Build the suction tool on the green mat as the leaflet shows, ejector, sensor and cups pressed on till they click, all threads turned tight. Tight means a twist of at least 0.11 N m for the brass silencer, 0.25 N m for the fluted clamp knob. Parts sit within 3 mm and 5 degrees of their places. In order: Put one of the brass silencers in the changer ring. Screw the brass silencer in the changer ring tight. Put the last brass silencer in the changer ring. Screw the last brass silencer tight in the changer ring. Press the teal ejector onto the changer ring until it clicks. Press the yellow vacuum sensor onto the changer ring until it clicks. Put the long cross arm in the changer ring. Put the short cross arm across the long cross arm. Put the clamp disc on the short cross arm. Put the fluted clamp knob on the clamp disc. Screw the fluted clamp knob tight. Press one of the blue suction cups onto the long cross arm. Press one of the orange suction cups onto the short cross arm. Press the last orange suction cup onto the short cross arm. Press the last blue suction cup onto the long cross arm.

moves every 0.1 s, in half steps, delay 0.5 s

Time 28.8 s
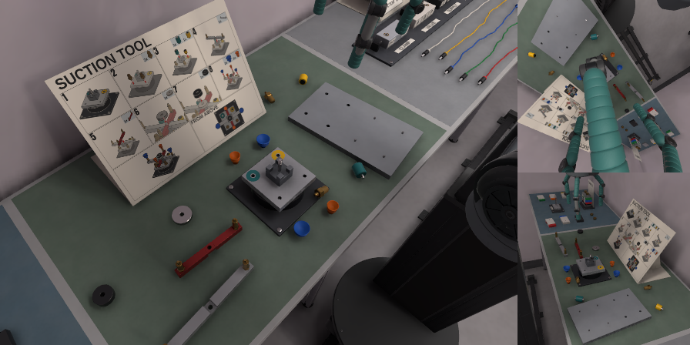C554 R538569361489599500572508431128e571502308

hold
R500504500
R500512500e500512500
R500524500e500526500
R500534500e500538500
R499544498e500542500
R500552500e500544500
R500552500e500544500
R500548500e500544500
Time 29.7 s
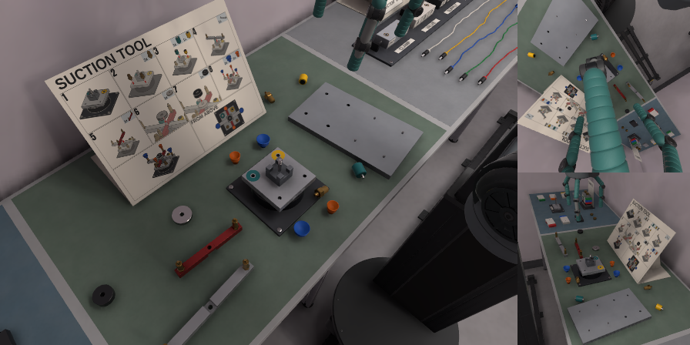C554 R538572361489599500572508431128e571504308

R500544500e500544500
R500542500e500544500
R500542500e500544500
R500546500e500544500
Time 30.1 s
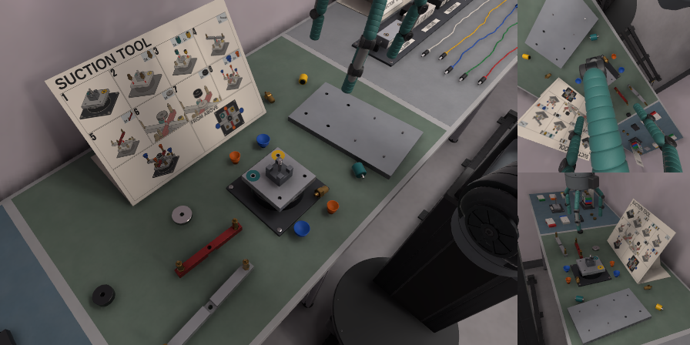C554 R538583361490599500572508431128e571514308

R500544500e500544500
R500542500e500544500
R500544500e500544500
R500544500e500544500
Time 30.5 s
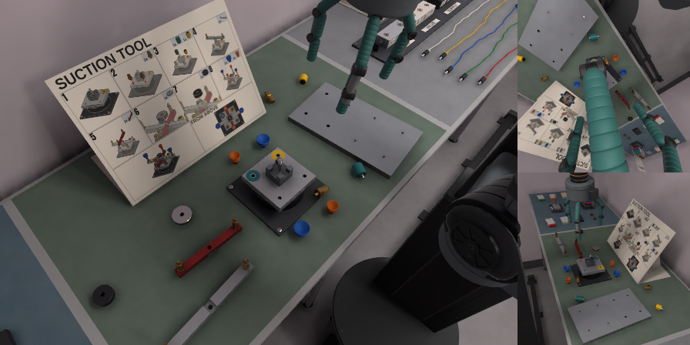C554 R538594361490599500572508431128e571523308

R500542500e500544500
R500542500e500544500
R500544500e500544500
R500538500e500544500
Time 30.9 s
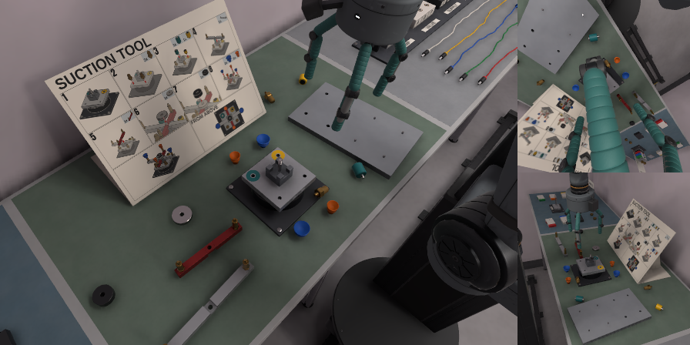C554 R538602361490599500572508431128e571533308

R500528500e500540500
R500514500e500524500
hold
hold
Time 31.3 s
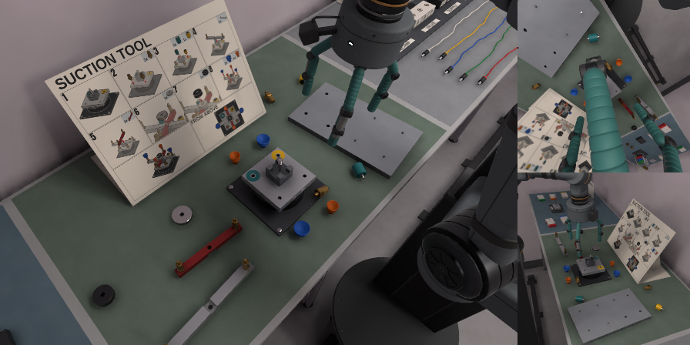C554 R538612361490599500572508431128e571542308

hold
hold
R502504499497502503500
R502506499493506506500
